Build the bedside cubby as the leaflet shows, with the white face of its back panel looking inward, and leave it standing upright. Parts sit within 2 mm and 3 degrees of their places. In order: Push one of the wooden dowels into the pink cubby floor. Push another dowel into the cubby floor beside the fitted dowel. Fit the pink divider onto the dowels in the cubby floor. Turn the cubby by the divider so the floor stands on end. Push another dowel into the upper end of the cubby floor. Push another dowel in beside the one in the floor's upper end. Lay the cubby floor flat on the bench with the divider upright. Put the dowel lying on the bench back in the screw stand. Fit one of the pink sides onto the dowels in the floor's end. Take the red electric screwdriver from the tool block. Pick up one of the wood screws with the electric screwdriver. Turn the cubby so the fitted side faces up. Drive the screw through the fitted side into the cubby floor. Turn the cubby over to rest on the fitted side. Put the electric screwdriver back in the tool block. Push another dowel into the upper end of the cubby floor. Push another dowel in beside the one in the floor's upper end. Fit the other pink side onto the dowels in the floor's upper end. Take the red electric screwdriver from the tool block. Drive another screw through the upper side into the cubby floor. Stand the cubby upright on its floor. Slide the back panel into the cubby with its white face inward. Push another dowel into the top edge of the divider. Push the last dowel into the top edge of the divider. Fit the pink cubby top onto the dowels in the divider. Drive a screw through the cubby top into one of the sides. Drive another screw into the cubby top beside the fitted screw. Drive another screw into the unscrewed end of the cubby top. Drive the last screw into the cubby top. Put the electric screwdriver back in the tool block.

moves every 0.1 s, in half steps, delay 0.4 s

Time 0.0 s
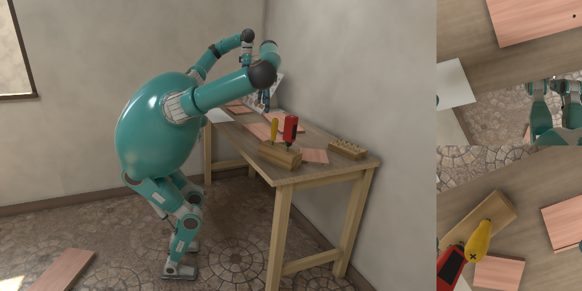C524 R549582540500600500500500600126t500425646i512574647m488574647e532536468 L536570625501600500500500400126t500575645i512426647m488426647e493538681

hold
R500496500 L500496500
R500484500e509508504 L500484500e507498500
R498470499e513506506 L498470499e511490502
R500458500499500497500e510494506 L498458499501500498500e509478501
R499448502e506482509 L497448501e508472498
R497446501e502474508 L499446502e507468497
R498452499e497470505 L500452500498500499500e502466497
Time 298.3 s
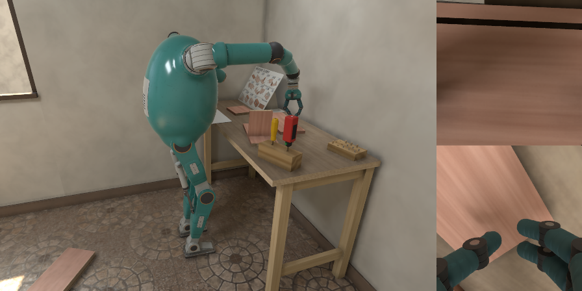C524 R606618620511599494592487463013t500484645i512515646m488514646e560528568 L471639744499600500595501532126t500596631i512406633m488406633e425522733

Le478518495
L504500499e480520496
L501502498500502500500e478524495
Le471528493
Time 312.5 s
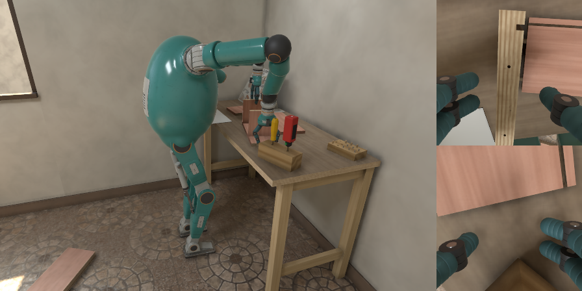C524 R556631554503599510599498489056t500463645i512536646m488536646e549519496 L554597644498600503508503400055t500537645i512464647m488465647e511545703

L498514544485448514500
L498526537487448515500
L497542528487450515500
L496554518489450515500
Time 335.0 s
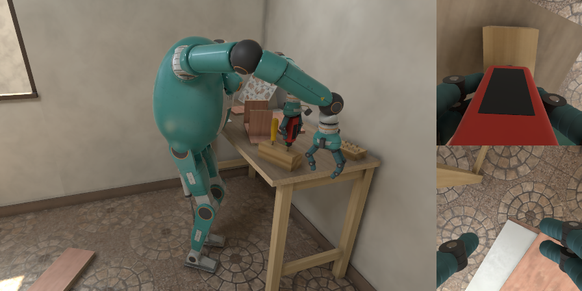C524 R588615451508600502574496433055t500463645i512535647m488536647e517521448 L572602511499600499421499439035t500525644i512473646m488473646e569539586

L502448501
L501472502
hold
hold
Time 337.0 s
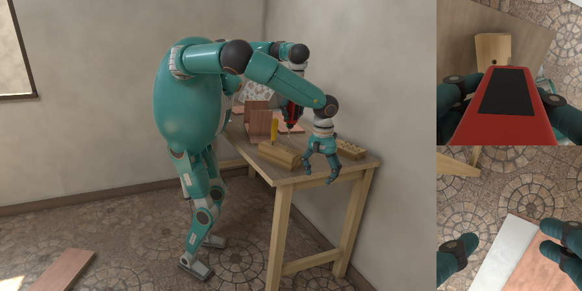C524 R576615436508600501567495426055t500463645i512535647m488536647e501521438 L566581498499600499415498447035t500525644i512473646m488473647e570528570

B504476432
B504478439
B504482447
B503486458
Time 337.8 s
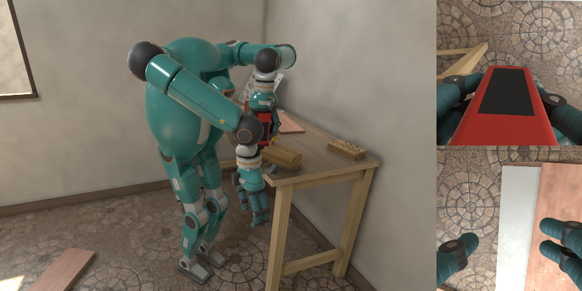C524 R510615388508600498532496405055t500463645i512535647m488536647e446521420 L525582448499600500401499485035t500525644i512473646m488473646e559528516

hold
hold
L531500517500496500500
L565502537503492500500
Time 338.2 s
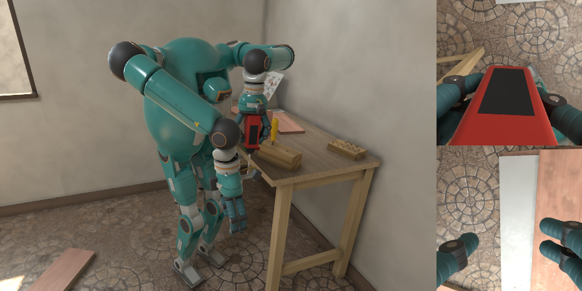C524 R506615387508600498530496405055t500463645i512535647m488536647e442521419 L523581446499600500401499487035t500525644i512473646m488473646e557528513

L590504551504488501500
L599506557504486501500
L602506560503486500500
L601504560503488500500
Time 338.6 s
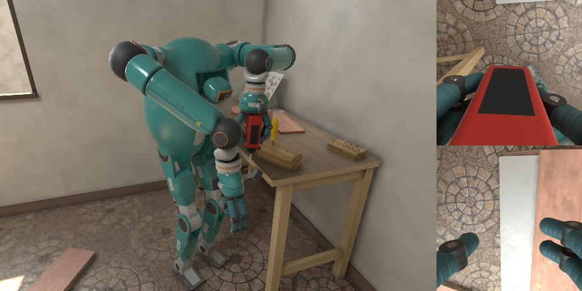C524 R506615387508600498530496405055t500463645i512535647m488536647e442521419 L527582449499600500401499485035t500525644i512473646m488473646e564528517

L602504560503488500500
L602506560503486500500
L602504560503486500500
L602504560501486501500
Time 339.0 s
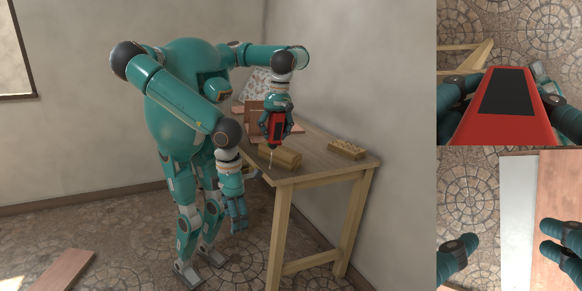C524 R506615387508600498530496405055t500463645i512535647m488536647e442521419 L549583461498600502403499475035t500525644i512473646m488473646e579529532

L600504561501486501500
L600504561501488499500
L600504561501488499500
L600506561501486499500
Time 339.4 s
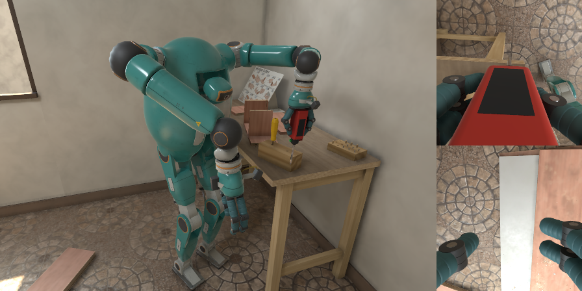C524 R506615387508600498530496405055t500463645i512535647m488536647e442521419 L571585474497600503406499465035t500525644i512473646m488473646e590530548

L600506561501486499500
L600504561500486500500
L600504561499486499500t500456474i500541480
L599504563500486497500
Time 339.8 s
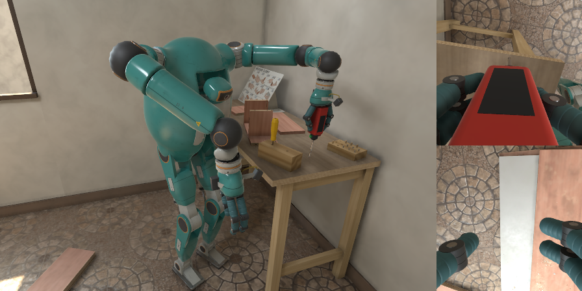C524 R506615387508600498530496405055t500463645i512535647m488536647e442521419 L594586488497600504410499456035t500525644i512473646m488473646e595530563

L597504564500486497500
L597504564497486497500
L597504564497488497500
L594504561499488496500
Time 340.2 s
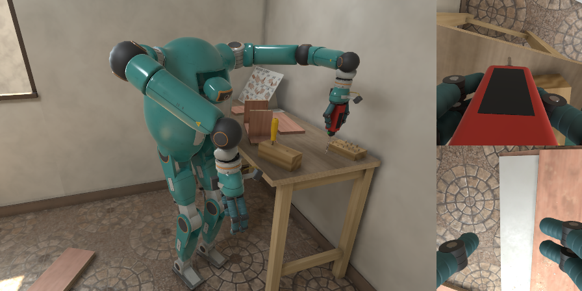C524 R506615387508600498530496405055t500463645i512535647m488536647e442521419 L619588503497600503416499445035t500525644i512473646m488473646e597530573

L583504556499488496500
L570504548499490496500
L554500537499492496500
L539500526500494497500
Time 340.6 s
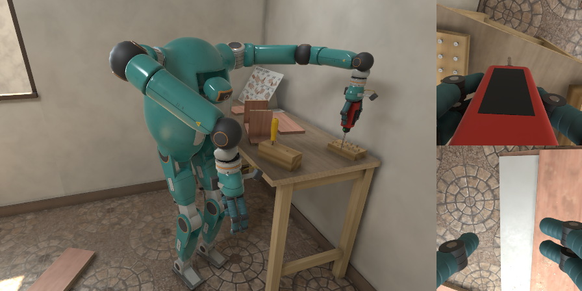C524 R506615387508600498530496405055t500463645i512535647m488536647e442521419 L638589516498600501421499438035t500525644i512473646m488473646e598531578

L521498513
hold
hold
hold
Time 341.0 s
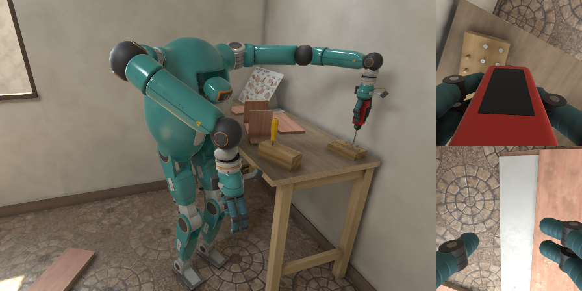C524 R506615387508600498530496405055t500463645i512535647m488536647e442521419 L652590525500600500426500433035t500525644i512473646m488473646e598532577

hold
L500506494501500499500
L500514489
L500516489503500500500
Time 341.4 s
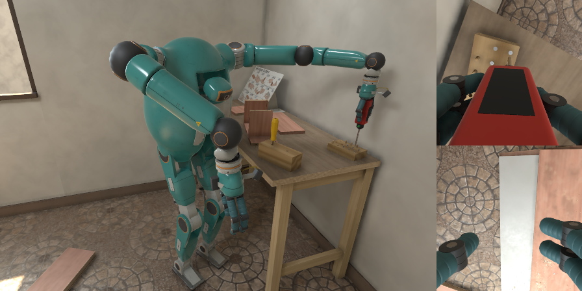C524 R506615387508600498530496405055t500463645i512535647m488536647e442521419 L654590526500600500426500432035t500525644i512473646m488473646e597532576

R500500500 L500512494
L500504497
hold
L500498500
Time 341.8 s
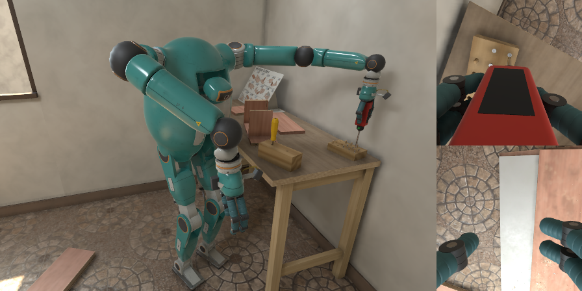C524 R506615387508600498530496405055t500463645i512535647m488536647e442521419 L654593525500600502426501432035t500525644i512473646m488473646e597533574

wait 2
L500500500
L499504501
L497508500
L499508501
L500508500t500457475m500540480
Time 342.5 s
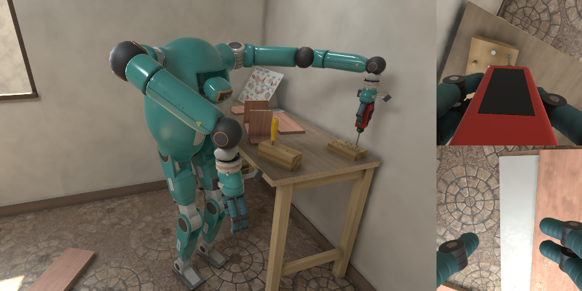C524 R506615387508600498530496405055t500463645i512535647m488536647e442521419 L654594525501600502426502432035t500525644i512473646m488473646e597534573

L500506500501500499500
hold
hold
hold
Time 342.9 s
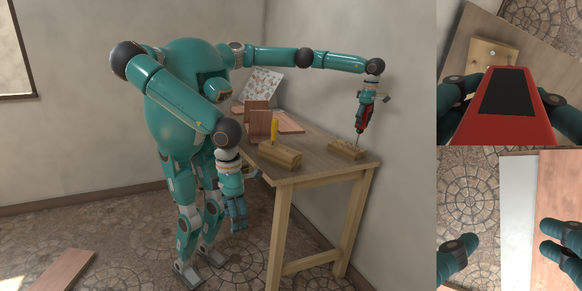C524 R506615387508600498530496405055t500463645i512535647m488536647e442521419 L654595525501600502426502432035t500525644i512473646m488473646e597534573

hold
hold
hold
hold
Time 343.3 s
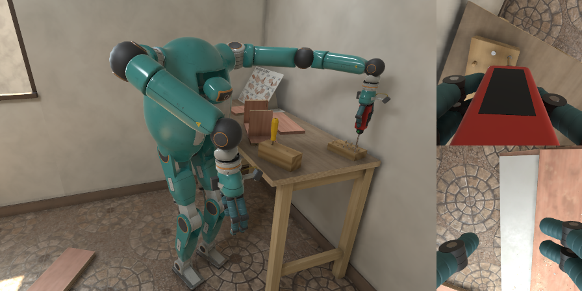C524 R506615387508600498530496405055t500463645i512535647m488536647e443521419 L654596525501600502427503432035t500525644i512473646m488473646e597534573

hold
hold
hold
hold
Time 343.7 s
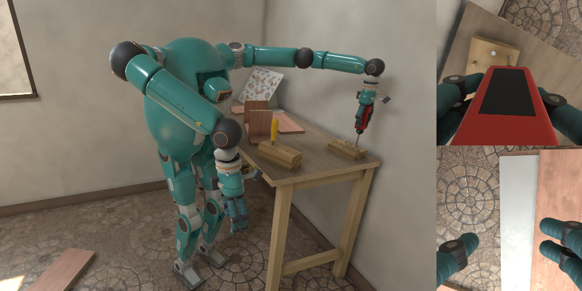C524 R506615387508600498530496405055t500463645i512535647m488536647e442521419 L654596525501600502427503432035t500525644i512473646m488473646e597534573

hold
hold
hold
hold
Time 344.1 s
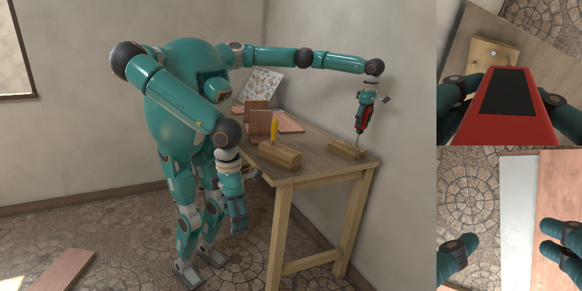C524 R506615387508600498530496405055t500463645i512535647m488536647e442521419 L654596525501600502427503432035t500525644i512473646m488473646e597534573

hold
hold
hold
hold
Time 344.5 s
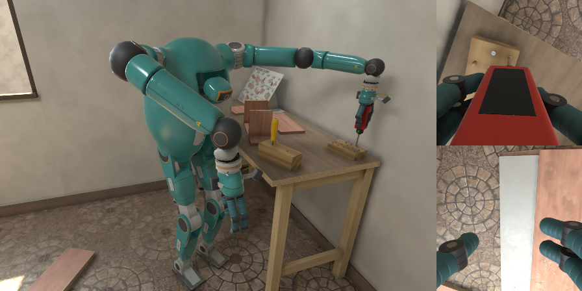C524 R506615387508600498530496405055t500463645i512535647m488536647e442521419 L654596525501600502427503432035t500525644i512473646m488473646e597534573

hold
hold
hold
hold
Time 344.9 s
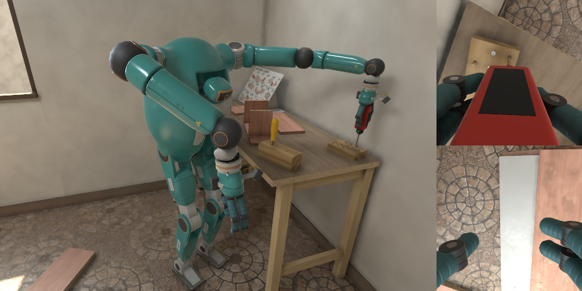C524 R506615387508600498530496405055t500463645i512535647m488536647e442521419 L654596525501600502427503432035t500525644i512473646m488473646e597534573

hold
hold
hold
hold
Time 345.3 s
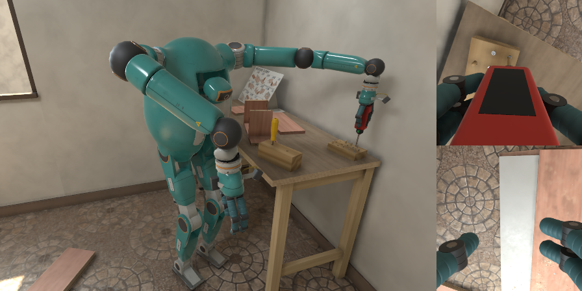C524 R506615387508600498530496405055t500463645i512535647m488536647e442521419 L654596525501600502427503432035t500525644i512473646m488473646e597534573

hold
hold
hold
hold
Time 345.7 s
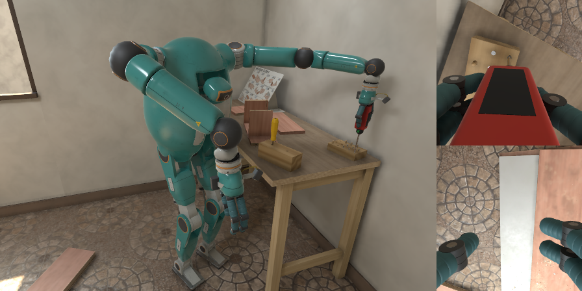C524 R506615387508600498530496405055t500463645i512535647m488536647e442521419 L654596525501600502427503432035t500525644i512473646m488473646e597534573

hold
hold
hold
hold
